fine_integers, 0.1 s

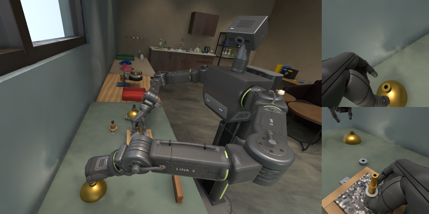R 519 -18 42, -9 52 -85, 98 17 0, 13, tips 13 22 104, 13 58 105, 5 38 53, -9 35 47, -18 35 43. L 693 226 101, 8 -33 -94, -97 19 -15, 27, tips 13 -12 105, 13 -66 106, 5 -36 62, -8 -34 55, -18 -33 50. Base. Camera 645 559 512, -32 -83 -46, -95 30 11
51920,-1794,4158,-17197,-20513,-4911,1339,1299,2183,10396,1322,5797,10506,540,3768,5257,-858,3482,4709,-1822,3488,4279,69276,22561,10090,18538,-23089,4609,2660,1283,-1207,10451,1298,-6626,10565,476,-3629,6185,-840,-3372,5547,-1809,-3290,4967,0,0,0

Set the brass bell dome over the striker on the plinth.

51934,-1803,4163,-17194,-20512,-4913,2099,1313,1583,10400,1326,6287,10509,540,3617,5819,-858,3481,5066,-1824,3388,4536,70279,23370,9065,18862,-20611,5227,2716,1298,-1153,10451,1300,-6645,10566,474,-3630,6195,-843,-3372,5550,-1802,-3301,4940,8,4,2
